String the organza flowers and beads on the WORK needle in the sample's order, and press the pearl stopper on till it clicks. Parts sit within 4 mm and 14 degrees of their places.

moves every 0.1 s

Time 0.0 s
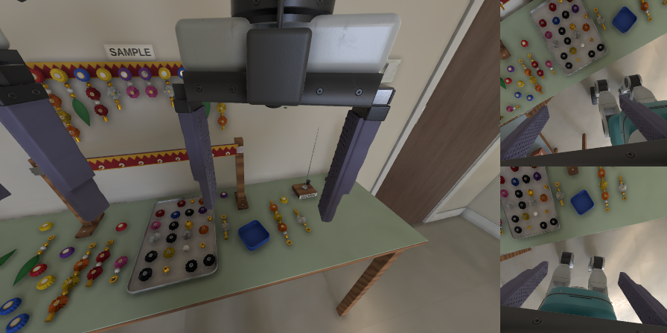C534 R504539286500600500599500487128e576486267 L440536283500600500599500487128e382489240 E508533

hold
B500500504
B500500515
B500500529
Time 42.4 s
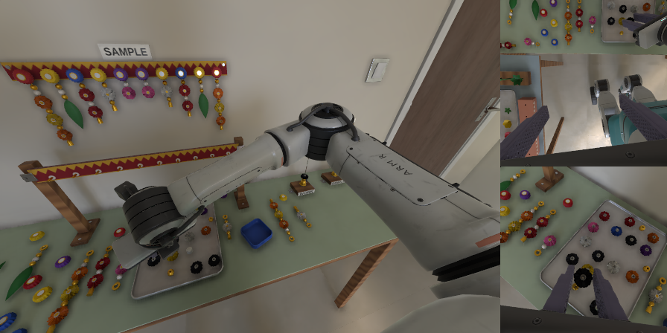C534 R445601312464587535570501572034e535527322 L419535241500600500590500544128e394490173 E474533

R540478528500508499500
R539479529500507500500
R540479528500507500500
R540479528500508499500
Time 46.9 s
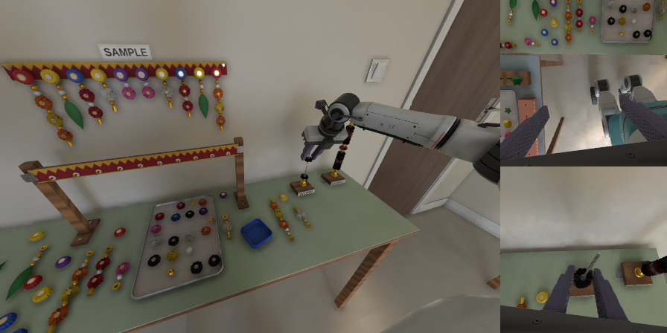C534 R558589398495586550599500510034e609534306 L419536241500600500590500544128e394490173 E474533

R500537500
R500531500
R500523500
R500516500500500500508e498501502
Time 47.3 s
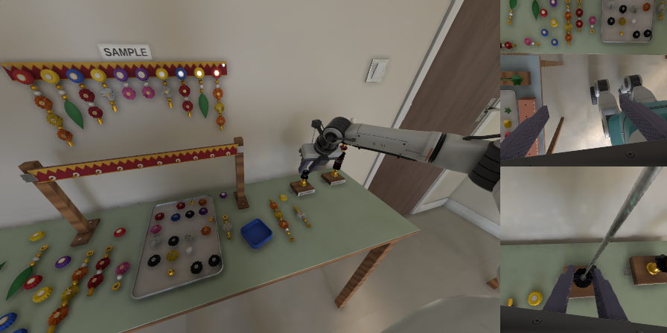C534 R558603398495586550599500510034e609537306 L419536241500600500590500544128e394490173 E474533

R500508500e499499501
Re499499501
hold
hold
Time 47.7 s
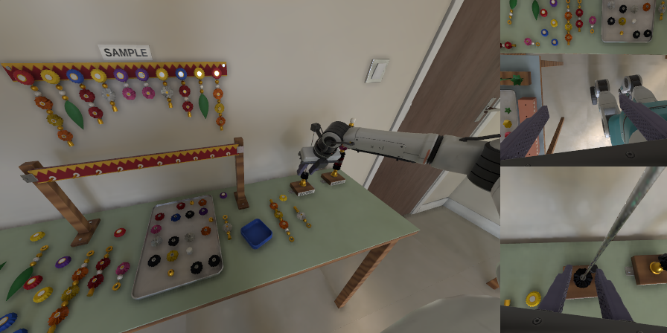C534 R558605398495586550599500510042e608537306 L419536241500600500590500544128e394490173 E474533

hold
R501499492
R502499482
R501498468
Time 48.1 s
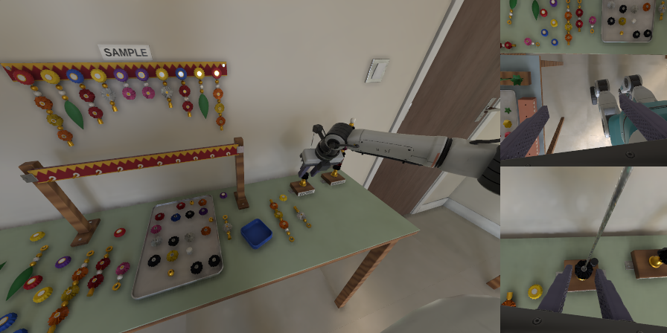C534 R559605393495586550599500510042e611537304 L419536241500600500590500544128e394490173 E474533

R498496458500499500500
R485493457500497500500
R470491461500495500500
R461491467500493500500
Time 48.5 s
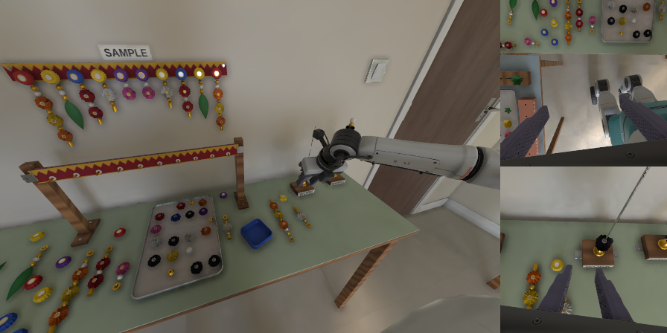C534 R550602374492586551599500516042e617539297 L419536241500600500590500544128e394490173 E474533

R456491471500492500500
R454491474500492501500e487492514
R453492476501492501500
R452493479501493500500
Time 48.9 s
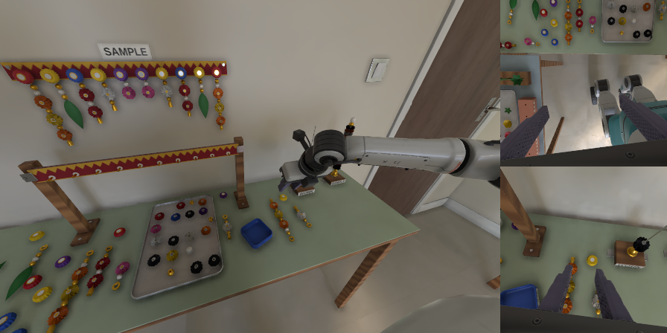C534 R529597363486585551596500528042e612535303 L419535241500600500590500544128e394489173 E474533

R451496481500493500500
R450498482501492501500
R450499484501492501500
R449500486501492501500e463491522
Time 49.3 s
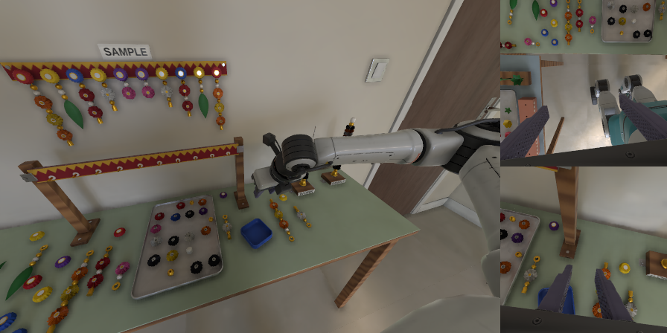C534 R507597355480584550592500538042e598533314 L419535241500600500590500544128e394489173 E474533

R448501489501492501500
R448503491501493501500
R448505492500493501500
R448506494501493501500
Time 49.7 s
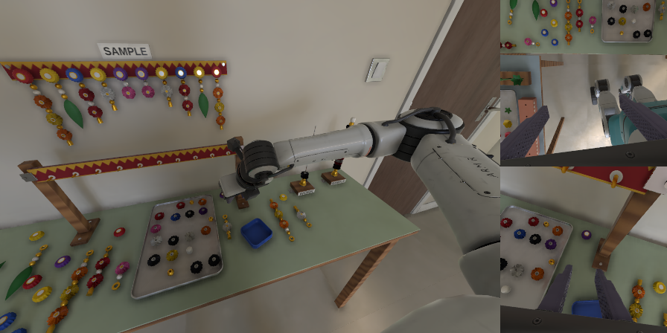C534 R484598351474584548588500548042e578530323 L419535241500600500590500544128e394489173 E474533

R448506496501493501500
R448508497501493501500
R448509499501493501500
R449511501501493501500
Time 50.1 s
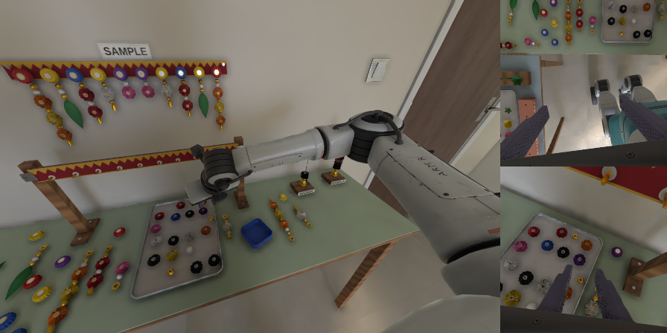C534 R461602350468583546582500557042e558532326 L419535241500600500590500544128e394489173 E474533

R449511502501493501500
R449512504501493501500e457506496
R450513505501494501500e459510494
R450513506501494501500e459513491
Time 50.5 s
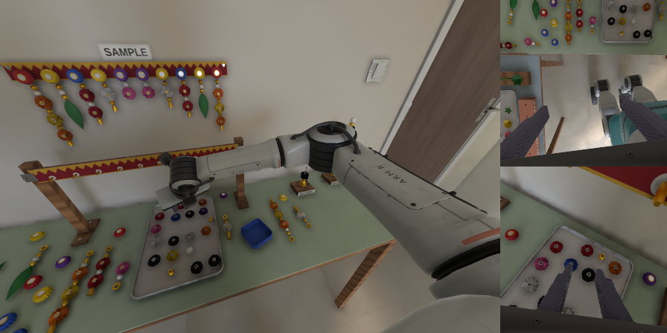C534 R438608352464582543576500564042e539537324 L419536241500600500590500544128e394490173 E474533

R451514507501494502500
R452515507501494501500
R455513507501495501500
R466509506501496501500
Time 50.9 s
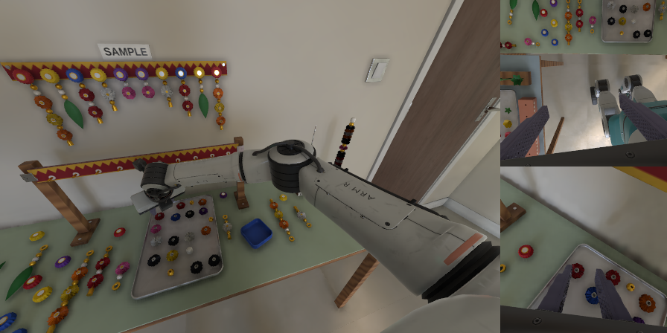C534 R417614354459582541571500571042e520544317 L419535241500600500590500544128e394489173 E474533

R479505505501497501500
R491503503
R498501502501500501500
R500500501
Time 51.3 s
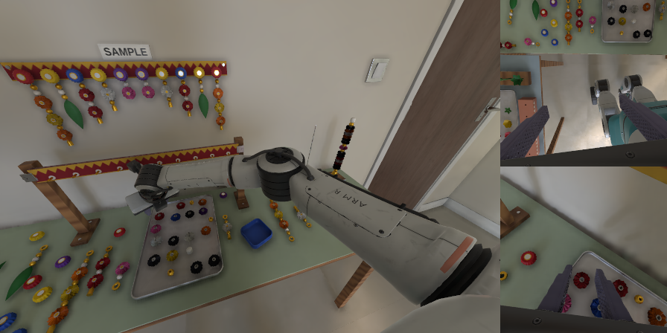C534 R413615355458581541570500572042e514546314 L419535241500600500590500544128e394489173 E474533

hold
R500501500
R501510501
R500519501
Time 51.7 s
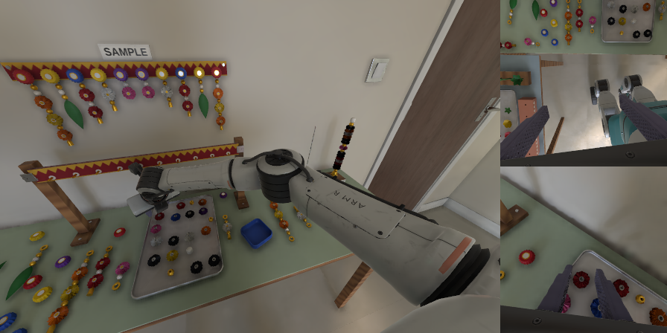C534 R414618355458581541570500572042e514547314 L419535241500600500590500544128e394489173 E474533

R500519501
R500513500500500500497
R500507500
R500503500
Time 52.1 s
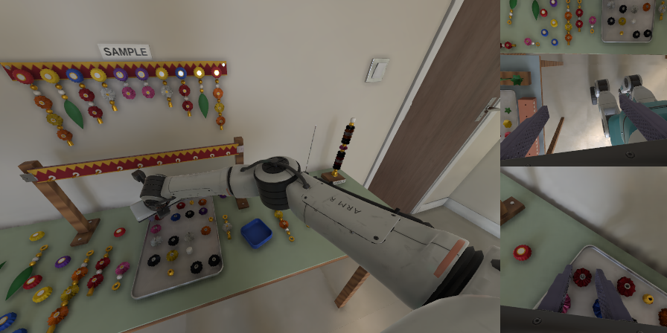C534 R413623355458581541570500572042e513550313 L419535241500600500590500544128e394489173 E474533

hold
R500500501500500500497
hold
R500500500500500500497
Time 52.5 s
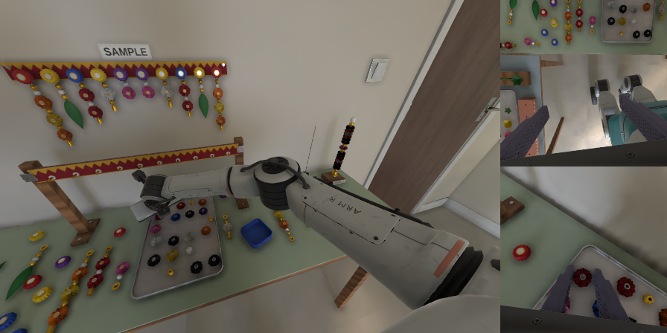C534 R413623355458581541570500572035e513550313 L419535241500600500590500544128e394489173 E474533

hold
R500500500500500500497
hold
R500500500
hold
R500499500
R500492500
R502483498
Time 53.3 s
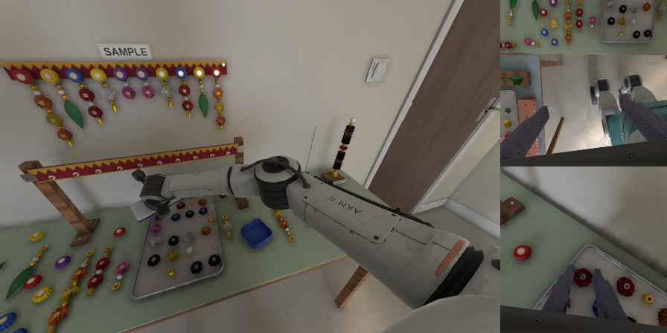C534 R413622355458581541570500572035e513550313 L419535241500600500590500544128e394489173 E474533

R509472491
R518465484
R527464481500501500500
R534468479500502500500
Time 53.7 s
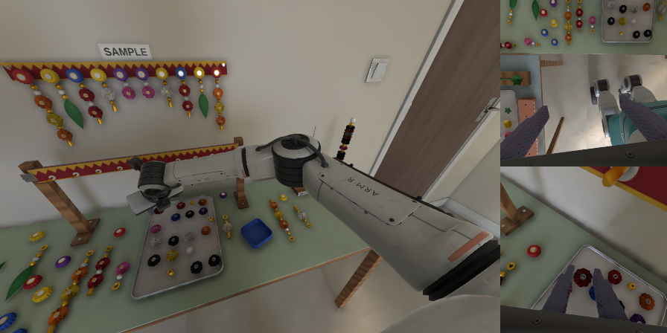C534 R421608349458581542570500571035e523539319 L419536241500600500590500544128e394489173 E474533

R540472482499503500500
R544475485499504499500
R547478488499505499500
R548481490500506499500
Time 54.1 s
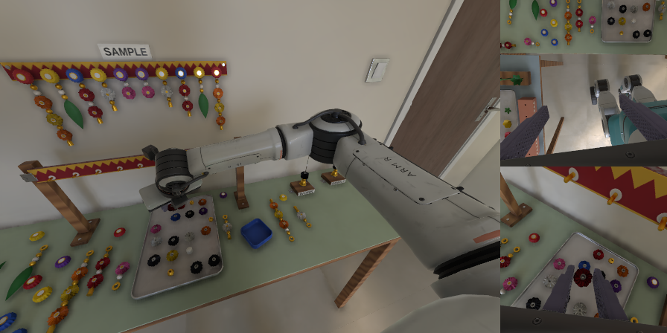C534 R440596342460581544574500567035e540530324 L419536241500600500590500544128e394490173 E474533

R549483492500506499500
R550483494499506499500
R551482496499506500500
R550482497499507500500
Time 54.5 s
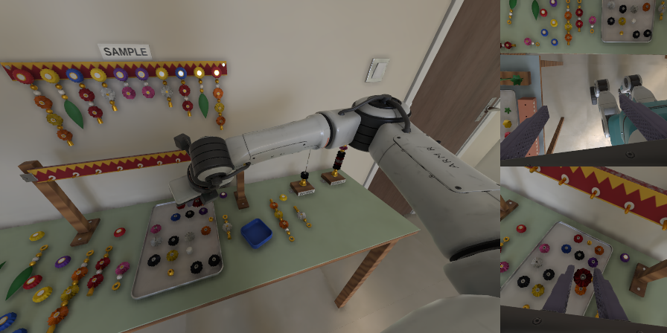C534 R462588340464580547580500560035e559525325 L419536241500600500590500544128e394490173 E474533

R550482500499507499500
R550481502500507499500
R549480504500507499500
R549480506499507499500
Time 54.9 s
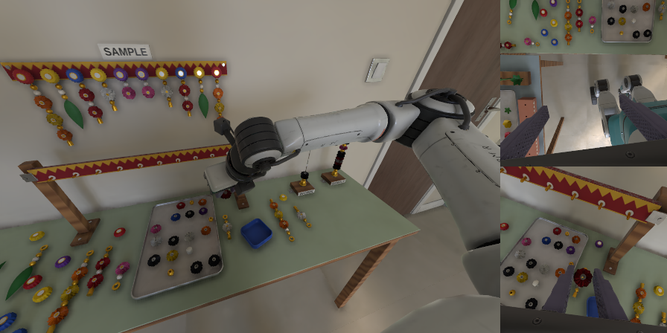C534 R483579340469580551586501552035e578522321 L419535241500600500590500544128e394490173 E474533

R549480510499507499500
R548480512500508499500
R546479515500508499500
R545479518500508499500e533501480
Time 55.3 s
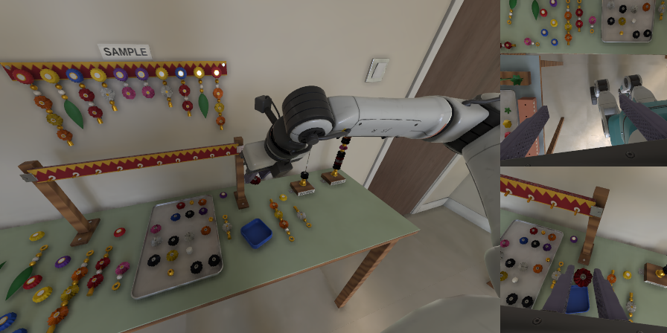C534 R504570346475581553591500542035e596523313 L419535241500600500590500544128e394490173 E474533

R544479521500508500500e530501479
R543479523500508500500e525506482
R541479525500508499500e519506486
R539479528500507499500e514503488
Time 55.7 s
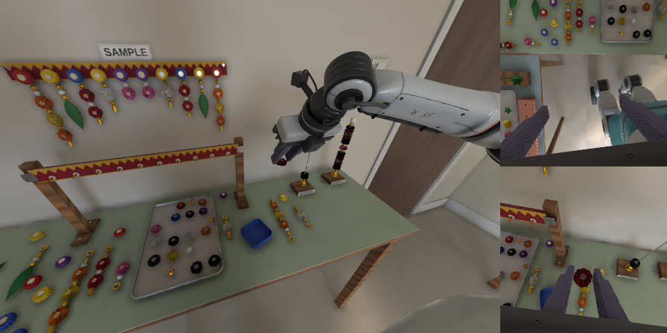C534 R523561356481581556595500531035e608525305 L419536241500600500590500544128e394490173 E474533

R537479531500507499500
R535479534500508500500
R533479536500508500500
R531480537501507500500
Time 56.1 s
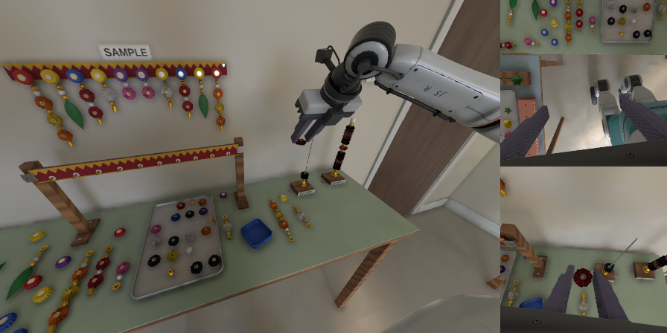C534 R539551371488581557598501520035e610526303 L419536241500600500590500544128e394490173 E474533

R530482539501507499500
R530485540501506499500
R528490541501504500500
R526494540501503500500
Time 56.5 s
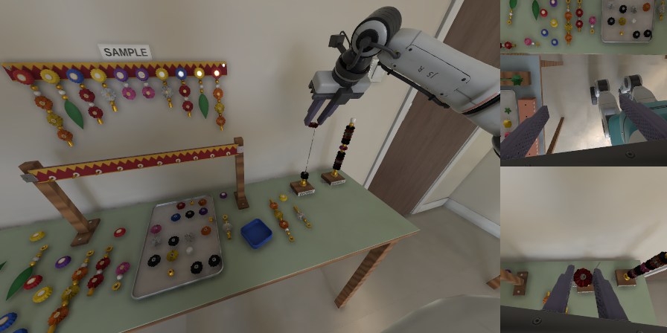C534 R552545388492581558599500512035e608524305 L419536241500600500590500544128e394490173 E474533

R519497530
R511499520e496496502
R505500510
hold
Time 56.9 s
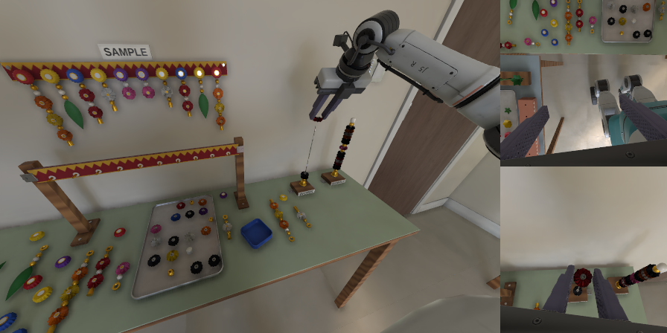C534 R558544398493581558599500511035e605523306 L419536241500600500590500544128e394490173 E474533

hold
hold
hold
R500506500
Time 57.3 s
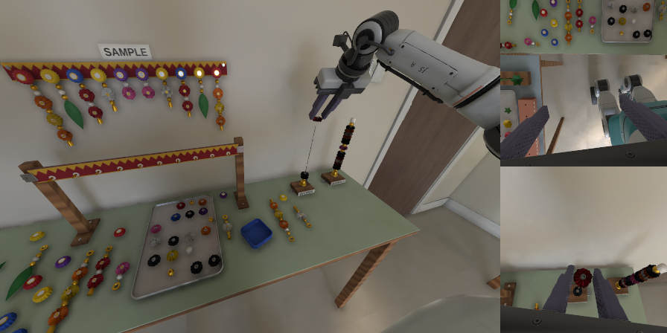C534 R558544398494581558599500511035e605523306 L419536241500600500590500544128e394490173 E474533

R500511499
R500513500
R500514500
R499519499
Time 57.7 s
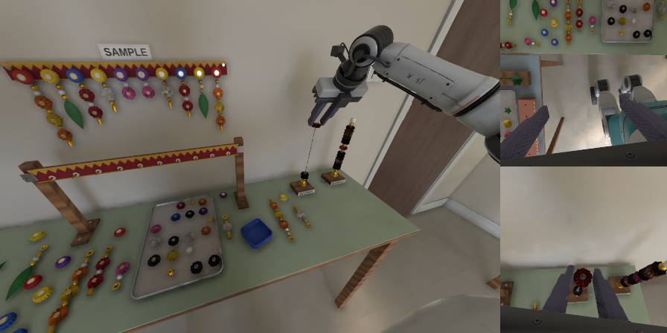C534 R558551398494581559599500511035e607525306 L419536241500600500590500544128e394490173 E474533

R500526500
R500536500
R500545500
R501550500
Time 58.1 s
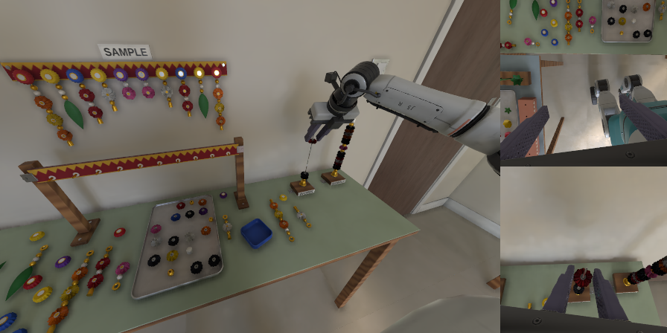C534 R558568398494581559599500511035e610531304 L419536241500600500590500544128e394490173 E474533

R500550500
R499550500
R500550500
R501543500e501505499
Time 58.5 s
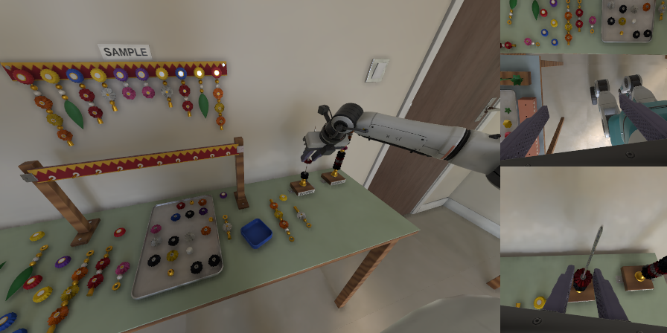C534 R558591398494581558599500511035e612536302 L419536241500600500590500544128e394490173 E474533

R500535500
R499525500
R500519500500500500507
R500509500
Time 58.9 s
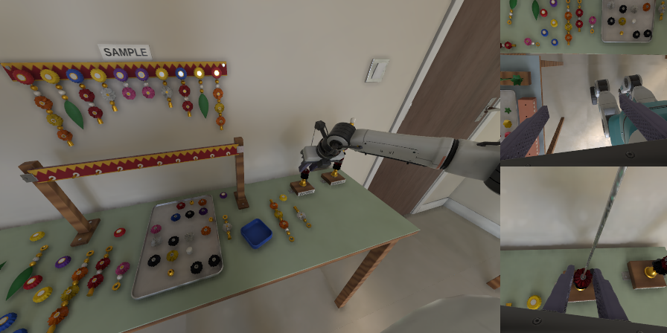C534 R558601398494581559599500511035e612538303 L419536241500600500590500544128e394490173 E474533

R500502500
hold
hold
hold
R501499491
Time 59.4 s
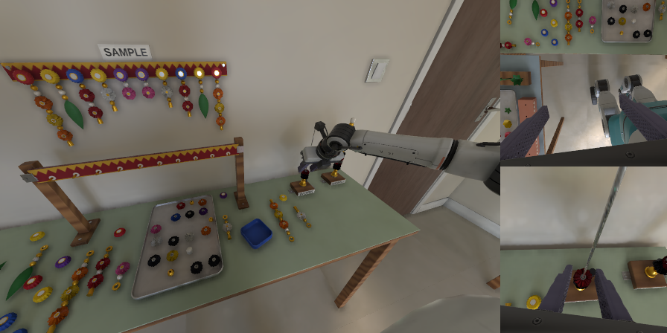C534 R558601398494581559599500511042e612538303 L419536241500600500590500544128e394490173 E474533

R501499481
R500498468
R495496458500499500500
R480495460499497500500
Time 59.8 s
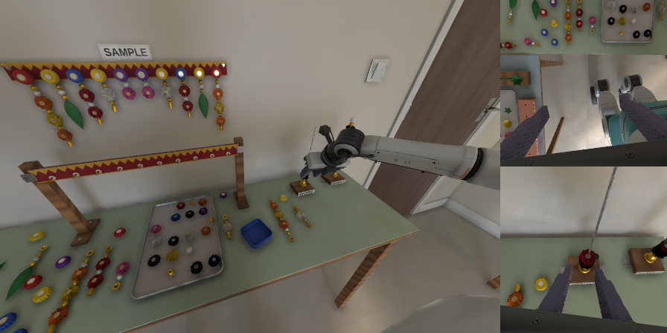C534 R557600384493581559599500511042e618539295 L419536241500600500590500544128e394490173 E474533

R463494468498494500500
R453494475498493499500
R450494479498493499500
R449495481499493500500e477489524
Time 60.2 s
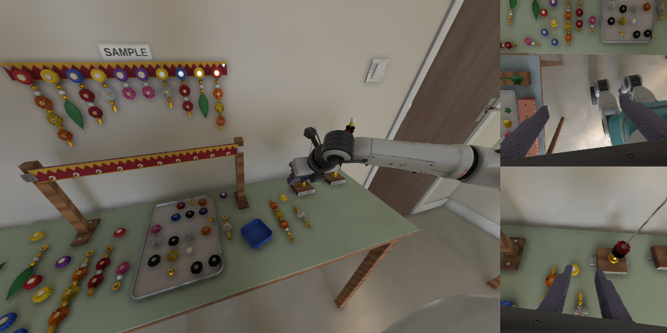C534 R542598373489582557598499519042e614538301 L419536241500600500590500544128e394490173 E474533

R449496482499492500500e475488524
R449496483499492500500e473492524
R448498482498492500500
R448501481498492500500
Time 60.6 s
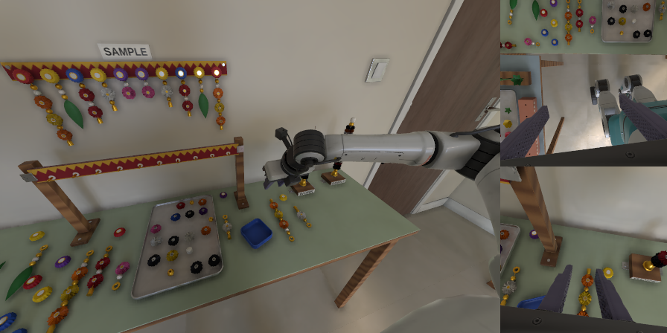C534 R516595364482583553595500532042e601533312 L419535241500600500590500544128e394489173 E474533

R449502482499493500500
R450503483499493500500
R449504482499492500500e459496518
R449505482499492500500e459494515
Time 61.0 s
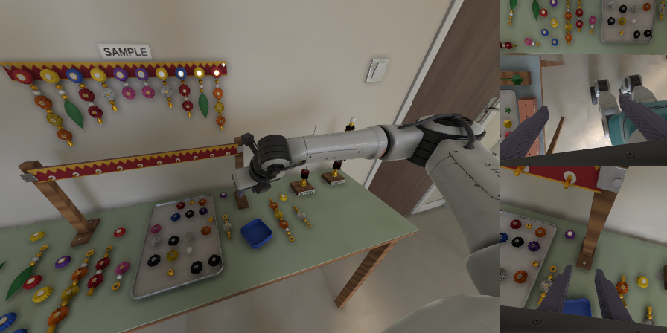C534 R493597356477584549591500542042e583532321 L419536241500600500590500544128e394489173 E474533

R449506482499492500500
R449508482499492500500
R450509482499493500500
R451511482499493500500
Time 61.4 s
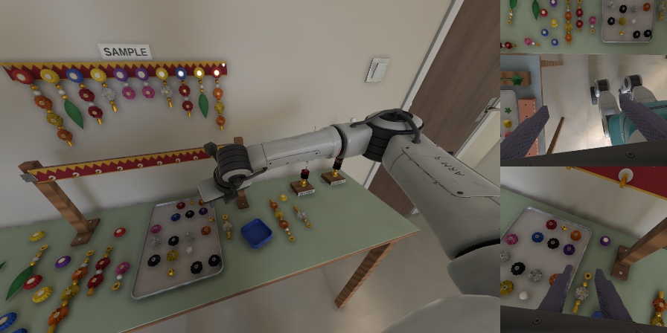C534 R470600348473585545585500552042e563532326 L419536241500600500590500544128e394489173 E474533

R451512483499492500500
R451513483499492500500
R451514482499493500500
R451516482499493500500
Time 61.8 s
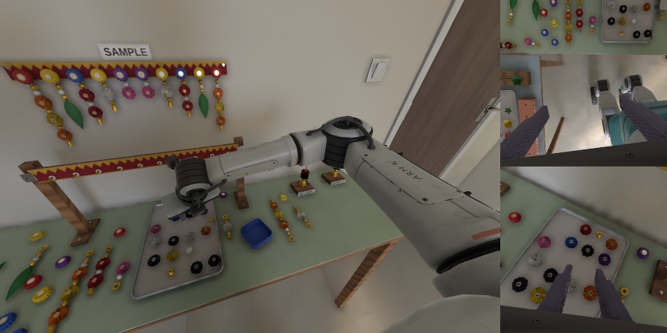C534 R449606340469586540579500562042e543536325 L419536241500600500590500544128e394489173 E474533

R451517483500493500500
R453517483500493500500
R457516485500493500500
R467512489500495500500
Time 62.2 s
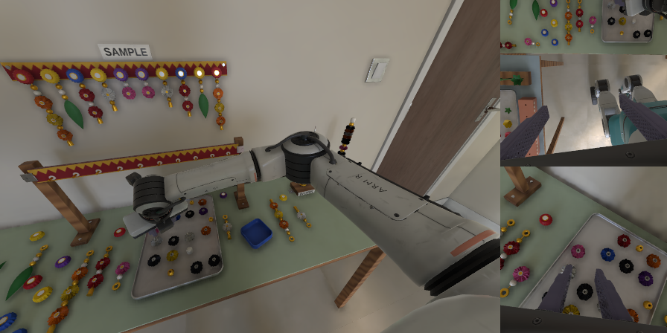C534 R430613333466587537573500569042e524541320 L419536241500600500590500544128e394489173 E474533

R479507493500497500500
R491503497500498501500
R498501500
hold
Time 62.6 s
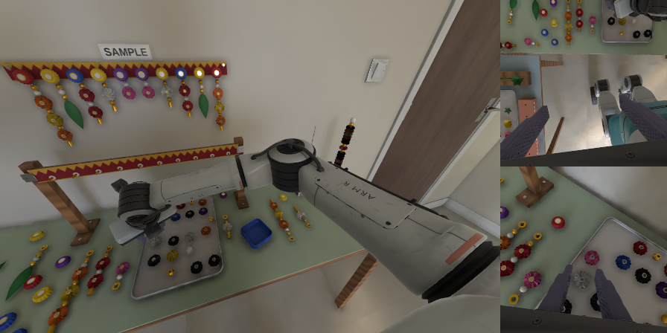C534 R422616330464587535570500572042e519543317 L419536241500600500590500544128e394489173 E474533

hold
R500509499
R500517499
R500519499
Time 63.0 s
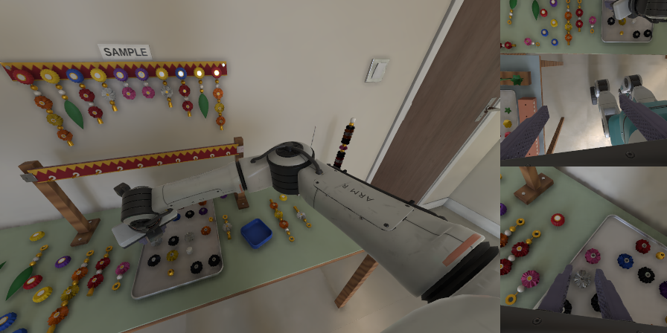C534 R422619330464586535569500572042e519545317 L419536241500600500590500544128e394490173 E474533

R500515500500500500497
R500509500
R500504500
hold
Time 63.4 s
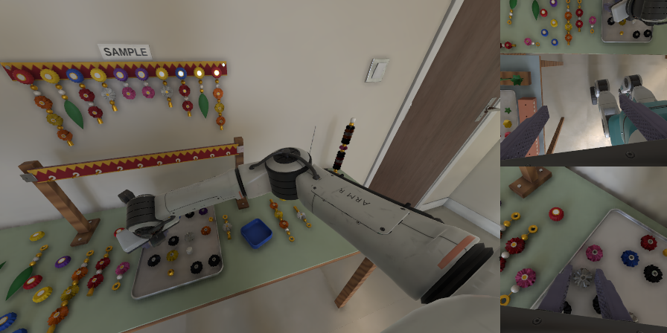C534 R422624330464587535569500572042e519547317 L419536241500600500590500544128e394490173 E474533

hold
R500499500500500500497
hold
R500500500500500500497
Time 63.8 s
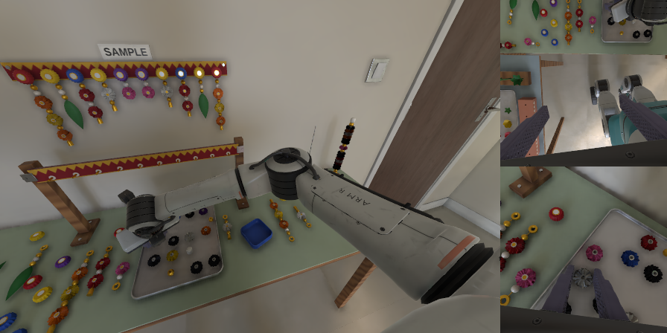C534 R422624330464587535569500572035e519547317 L419536241500600500590500544128e394490173 E474533

hold
hold
R500491500
R501481501
R508468504500501500500
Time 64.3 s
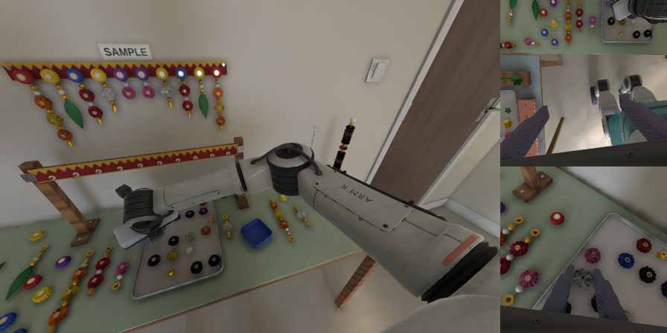C534 R423619330464587535569500572035e519545317 L419536241500600500590500544128e394490173 E474533

R517460507500503500500
R527461512500505500500
R537467517500506499500
R543472520499507500500
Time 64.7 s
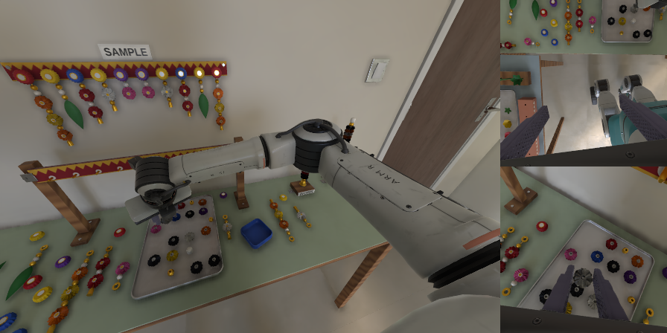C534 R434603335466586538574500567035e530535322 L419536241500600500590500544128e394490173 E474533

R545476520499507500500
R545477520500507499500
R545477521500507499500
R546478521500507499500
